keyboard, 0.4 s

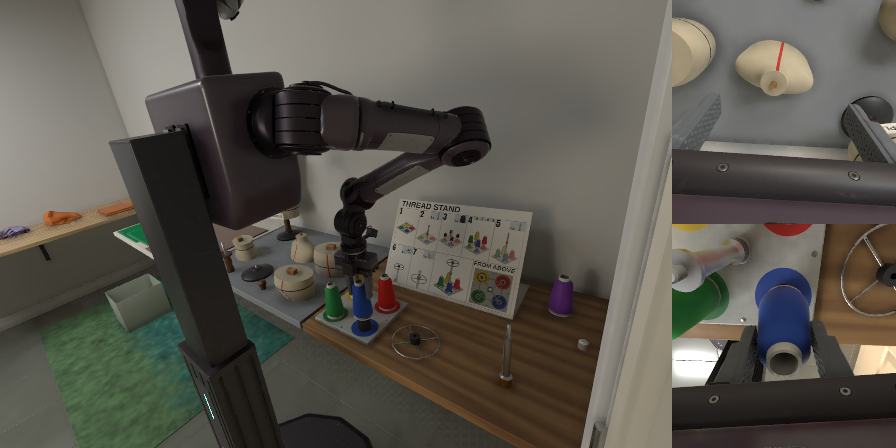R -6 513 770, 1 100 0, 82 0 -57, 45. L -274 353 1285, 0 100 0, -73 0 68, 110. Base. Camera 645, -5 37 93, 99 14 0

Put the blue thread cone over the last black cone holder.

R> f39 z14
